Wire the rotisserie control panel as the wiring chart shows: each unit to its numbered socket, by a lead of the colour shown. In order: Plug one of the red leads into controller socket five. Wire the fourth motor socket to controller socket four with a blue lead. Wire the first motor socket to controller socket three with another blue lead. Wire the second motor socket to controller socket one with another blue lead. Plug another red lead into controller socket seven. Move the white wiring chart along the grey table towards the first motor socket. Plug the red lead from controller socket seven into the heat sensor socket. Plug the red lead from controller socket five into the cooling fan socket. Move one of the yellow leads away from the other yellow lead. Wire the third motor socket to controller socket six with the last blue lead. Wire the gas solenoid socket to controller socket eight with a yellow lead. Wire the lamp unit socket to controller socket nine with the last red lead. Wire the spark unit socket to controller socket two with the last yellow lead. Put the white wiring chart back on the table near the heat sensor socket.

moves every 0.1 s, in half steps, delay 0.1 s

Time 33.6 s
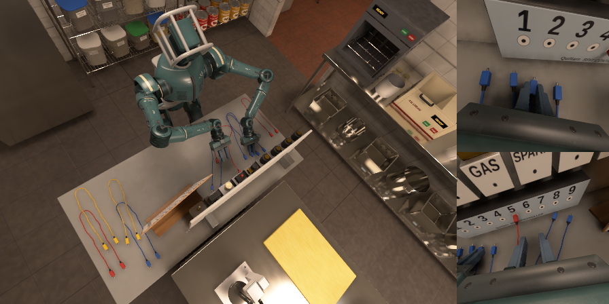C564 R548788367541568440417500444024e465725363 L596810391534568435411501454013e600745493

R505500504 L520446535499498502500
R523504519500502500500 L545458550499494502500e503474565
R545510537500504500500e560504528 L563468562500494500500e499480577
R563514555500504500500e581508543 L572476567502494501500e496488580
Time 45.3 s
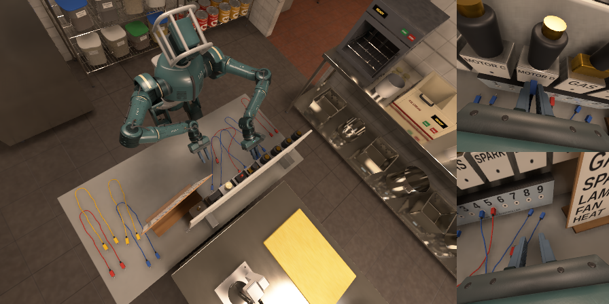C564 R521787362546568443422500437024e436722358 L589773368545570445423500437013e589726468

L499500502
L499500502
hold
hold
hold
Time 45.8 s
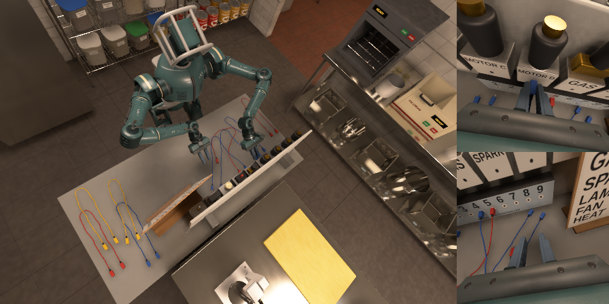C564 R522788362546568443422500437024e436722358 L589773368546568443423500437013e589725469

L499500502500500500511
hold
hold
hold
R497500495 L499500504
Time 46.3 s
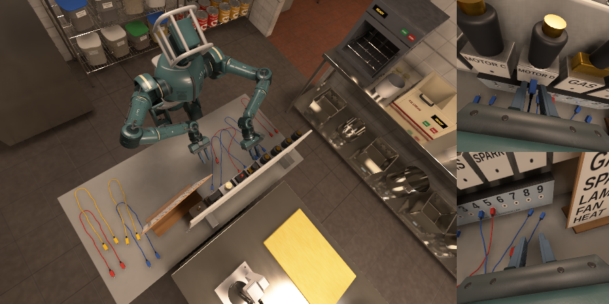C564 R522787362546568443422500437024e436722358 L589773368546568443423500437024e589725469

R478500474500506500500 L481494523
R453502451500512500500 L463488545500500500513
R434502432500516500500e422514503 L447488558
R426502420500518500500e413516508 L441498565e505482528
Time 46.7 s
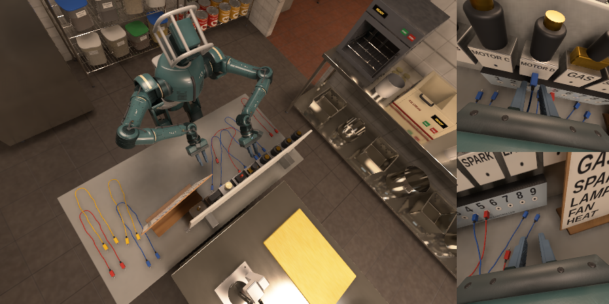C564 R517788357544568441420500440024e430723358 L585772373546568443423500437029e590724472

R424502416500520500500e409530513 L434520565e504490517
R422502415500520500500e412542515 L428540562e503502503
R421502414500520500500e419538519 L421548552e494508482
R423502418498520499500e431528524 L414548535e485510459
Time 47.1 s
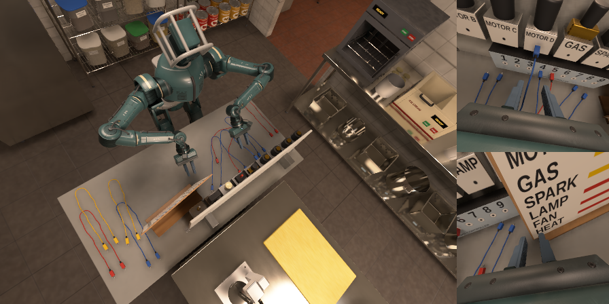C564 R501788339535569436412500452024e410730360 L572775386546568443423500437037e592722476

R432504431500518500500 L408540504502504501500e470512436
R449502445500514500500 L406530472502508501500e457514420
R471500469e480514509 L408520448500508500500e445510416
R489500488e493510502 L413514436500508500500e440514419
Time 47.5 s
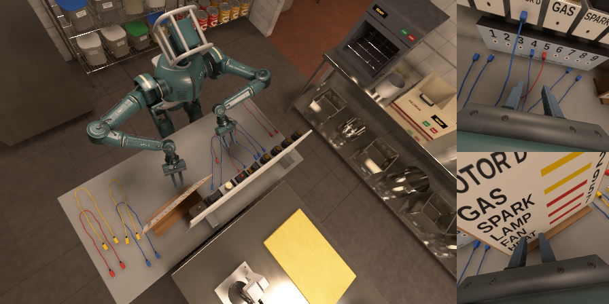C564 R486789323527568432407500464024e397735365 L550784387544569442421500439037e583725459

Re500504500 L417512431500508500500e436514427
L422514428500510500500e434516432
L437522419500510500500e439524442
L460528410499508502500e444530451
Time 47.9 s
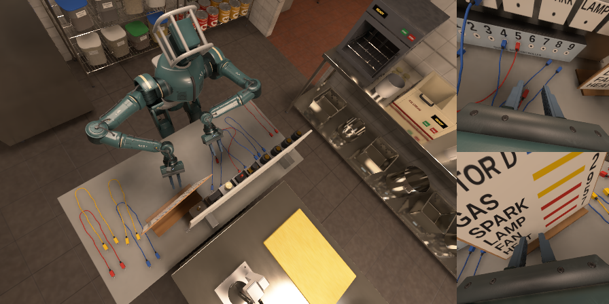C564 R485789323526568432407500464024e397735365 L535786374542568440418501443037e572728447

L498536408
L530540411500502500500
L549544416
L555544421e483540486
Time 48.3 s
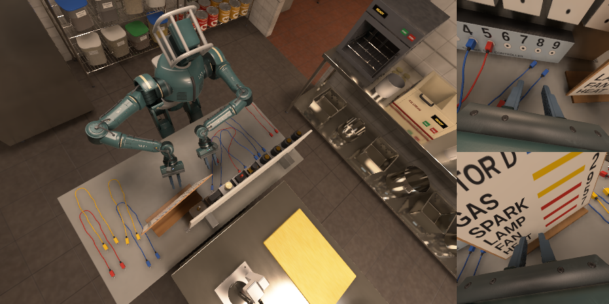C564 R485789323527568432407500464024e397735365 L534795352540569439416500446037e562738438

L553538432e483532489
L543528448
L524514471
L510506490
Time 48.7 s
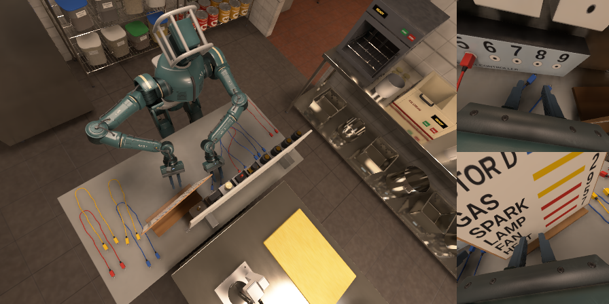C564 R485789323527568432407500464024e397735365 L543802339539569439416500446037e558744435

hold
hold
L513518485
L521534471
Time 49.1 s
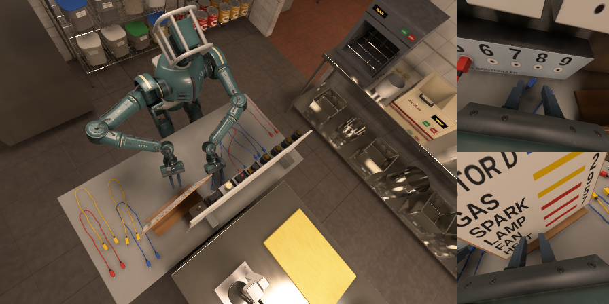C564 R485789323527568432407500464024e397735365 L543802339539568438416500446037e558744435

L519540474
L511534483
L505530491
L502528494
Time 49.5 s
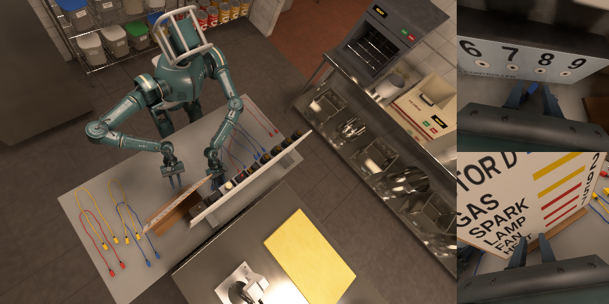C564 R485789323527568432407500464024e397735365 L547809334539568438416500446037e554750434

L501518498
hold
hold
L500500500500500500463
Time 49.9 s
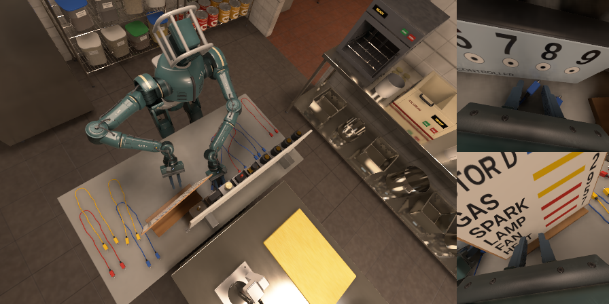C564 R485789323527568432407500464024e397735365 L547813333539568438416500446037e553753433

hold
hold
hold
hold
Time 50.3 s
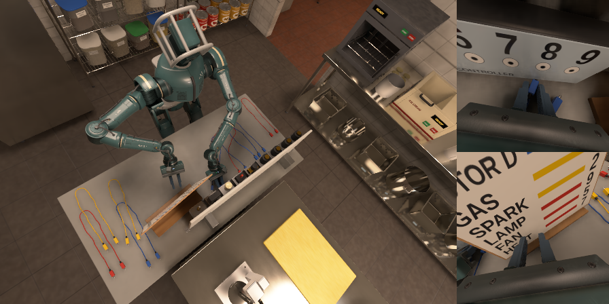C564 R485789323527568432407500464024e397735365 L547813333539568438416500446014e553753433

hold
hold
hold
L487498515
L476492529e518478507
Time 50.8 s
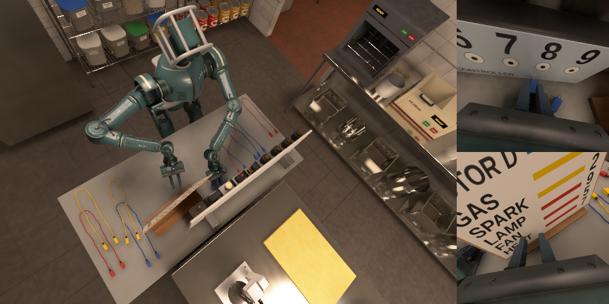C564 R485789323527568432407500464024e397735365 L547813334539568438416500446013e553753433

L475470531e519466505
L480448527e519458505
L478438533e524452512
L472436544500500500500
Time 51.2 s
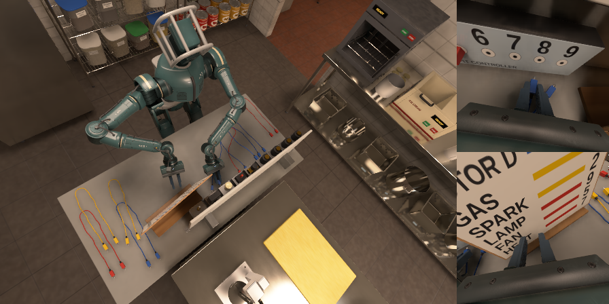C564 R485789323527568432407500464024e397735365 L541804341539568438416500447013e559744436

L460440561
R501500506500500500505 L453444575e523448519
R499500533 L456446585
R503500562500502500500 L469448588
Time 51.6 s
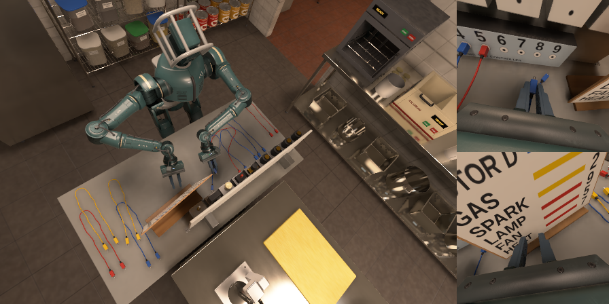C564 R485789324527568432407500464029e397735365 L533793354539568438415500447013e563736439

R526500576500504500500 L497458591500504500500
R553502577499506502500 L530472589500512500500e568466562
R571502574499506502500 L561486584500514500500e582474580
R579502571502508501500 L577496577503514500500e584486593
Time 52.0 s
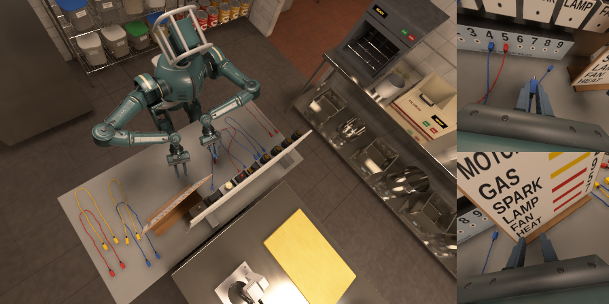C564 R492789340524568431406500467029e405733361 L535785373536567435413500452013e573728447

R582502568503508500500 L584500572503514500500e581494606
R581502565500508500500 L583502569500514500500e573500612
R584504559500508500500 L571502559500512500500e558500605
R585510544500508500500 L556500546500510500500e538502586
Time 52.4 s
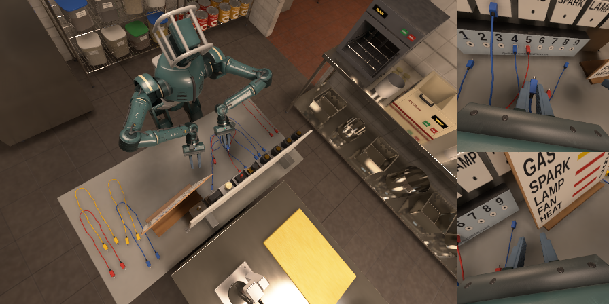C564 R510789354520568429404500472029e434728356 L552785389529568432408500461013e590726469

R577528501500506500500 L531500525501506498500
R567540457
R554548428e526528500
R543548419e514528499
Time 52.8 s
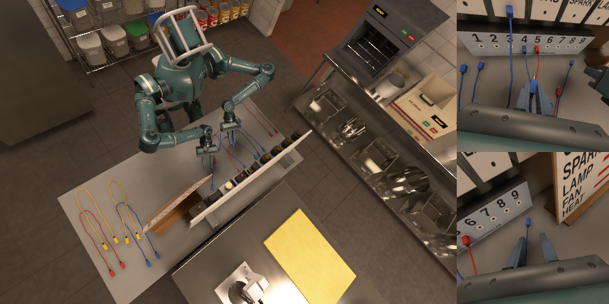C564 R525795352517568429403499477029e453731358 L558785393527568432407501464013e595726481

R534540427e507524498
R524530442e504520498
R512516466e503508500 L500500500
R503506487e498506499
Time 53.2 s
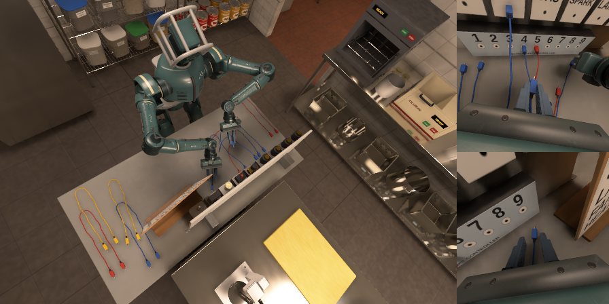C564 R532803338517568429403499476029e456736358 L558785393527568432407501464013e595726481

Re500502500
hold
hold
R501518483
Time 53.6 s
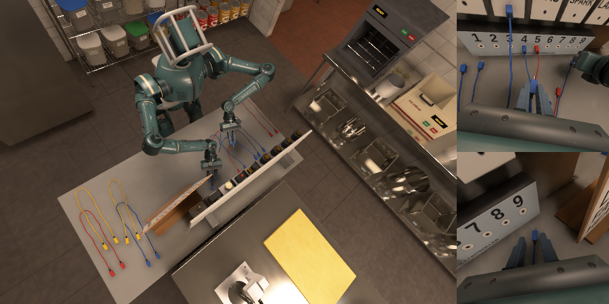C564 R532804338517568429403499476029e456736358 L558785393527568432407501464013e595726481

R504536467501502498500
R504540470
R503532484
R502528491500500500500
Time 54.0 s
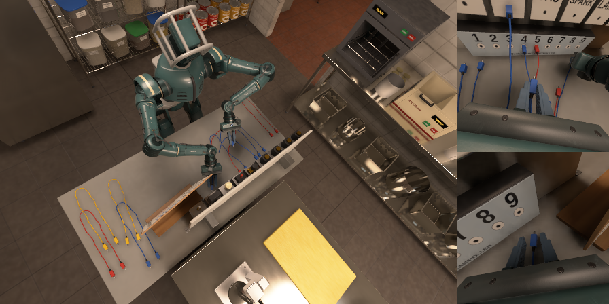C564 R533810333517568429403500477029e457740358 L558785393527568432407501464013e595726481

R501528496
R501518498
hold
hold
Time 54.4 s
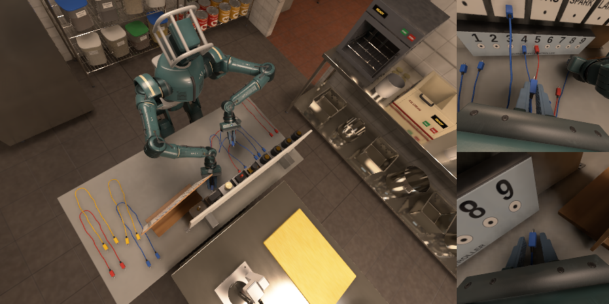C564 R533815332517568429403500477029e458744358 L558785393527568432407501464013e595726481

R498500499500500500471
hold
R500500500
hold
hold
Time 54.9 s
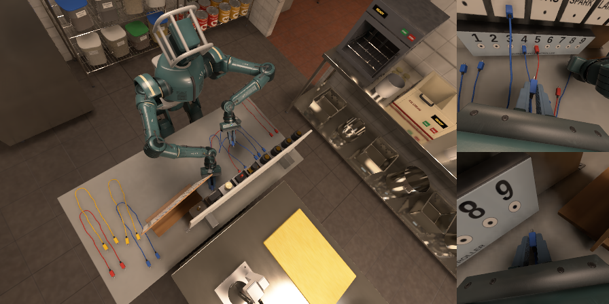C564 R533815332517568429403500477014e458744358 L558785393527568432407501464013e595726481

hold
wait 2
R499474507e497478500 L525496520500496500500
R494446516e488466498 L552490540500492500500
R487432531e483458499 L572486557499488502500
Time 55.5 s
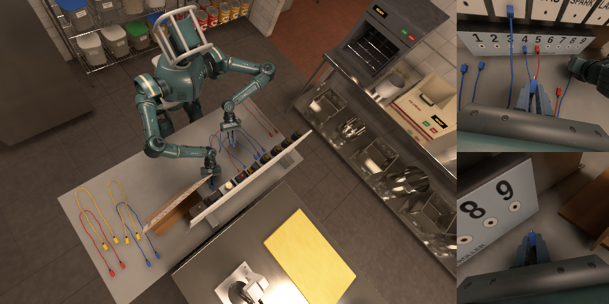C564 R533813332517568429403500477013e458742358 L559785394527568432407501463013e595726483

R477434543e480460499 L578484562500486500500
R466438557e477464499 L580484566500484500500
R457440571e474462500 L582484568500484500500
R455444582e486466504 L583486569500486500500
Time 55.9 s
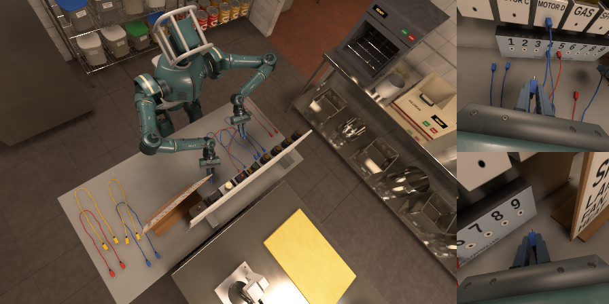C564 R528797343517568429403500477013e452732357 L577781409534568435412500453013e599728509

R467446587e498466506 L585484567503486500500
R497458591502492501500e525472513 L583484566503484500500
R529470594500482500500e549476520 L584484564500484500500
R560486588500478500500 L589486555500484500500
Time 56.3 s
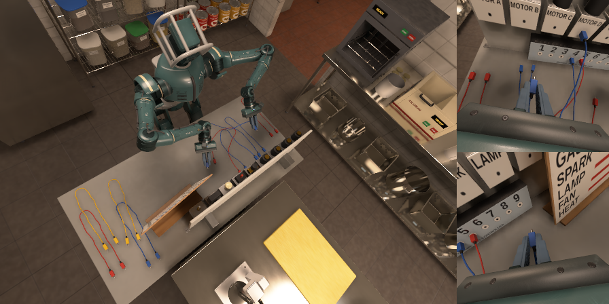C564 R524787362520569430404500473013e456726360 L595778423541568439417500444013e596733530

R580496579499476502500 L595488539500484500500
R589504574502476501500 L596490507500488500500
R591506572500474500500e576504537 L593494473
R589506571500474500500e572500541 L584496445
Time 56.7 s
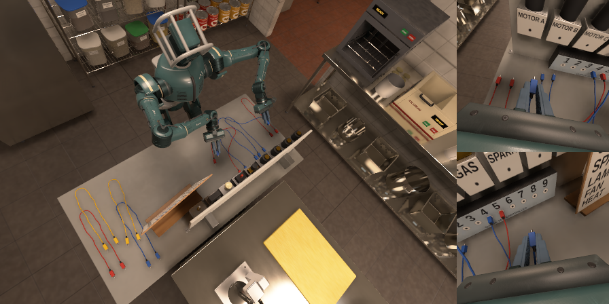C564 R538786377530568433409500459013e468726365 L612776429546568443422499437013e594736536

R590506570501474498500e565506541 L575500435
R595512558501474498500e558516537 L559500438
R599520537500474500500e550524534 L544500450
R595532501498482499500e541530529 L524498471
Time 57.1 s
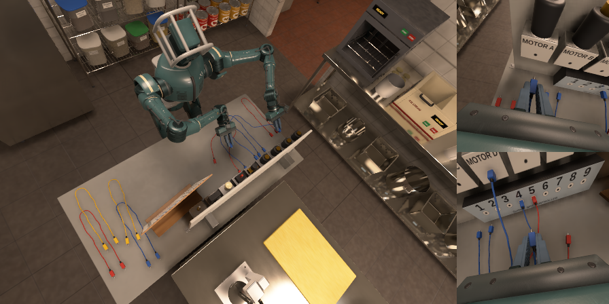C564 R558788391542569440418500443013e483728374 L629775417546568443423499437013e598732523

R586544468e532538521
R578550443e524544515
R569550432501500498500e520548511
R558544436e517542511
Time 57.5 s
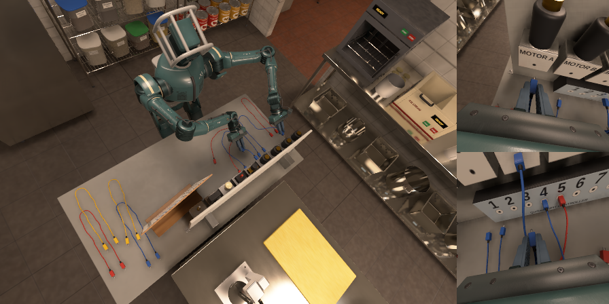C564 R577796387546568443423500437013e491735379 L632775414546568443423499437013e598731519

R544534450e515532513
R524520471
hold
hold
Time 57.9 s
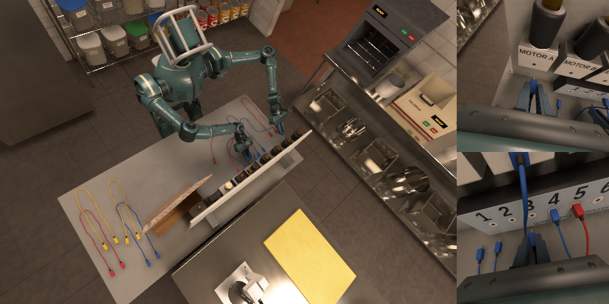C564 R586804377546568444423500437013e494742382 L632775414546568443423499437013e598731519

L500500500
R500500497
R503494487
R505488478
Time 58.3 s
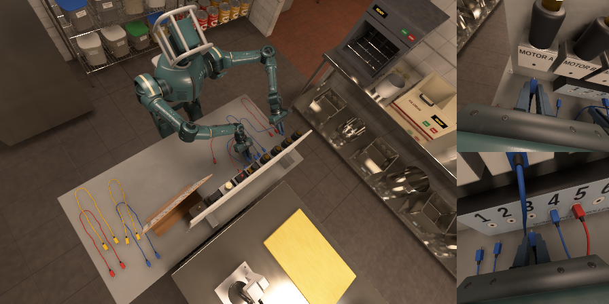C564 R586804376546568444423500437013e494742381 L632775414546568443423499437013e598731519

R508488475
R511492478
R511496480
R513500485
